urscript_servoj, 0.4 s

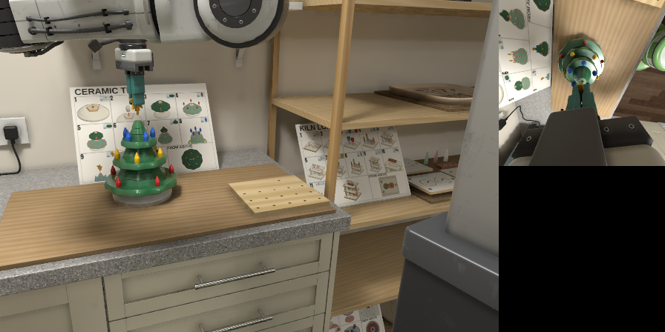R joints -49 85 82 92 -85 -98 35, 823 12 270, 0 0 -100, -98 -21 0, 8. Torso joints 589. Base. Camera -157 291 450, 80 -50 -34, -52 -85 2
servoj([-0.8520, 1.4836, 1.4389, 1.6076, -1.4908, -1.7029, 0.6136])
rq_move(234)
set_torso([0.589])
set_base([0.000, 0.000, 0.0000])

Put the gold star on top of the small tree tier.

servoj([-0.8592, 1.4549, 1.4579, 1.6119, -1.4623, -1.6843, 0.6186])
rq_move(242)
set_base([0.000, 0.000, -0.0002])
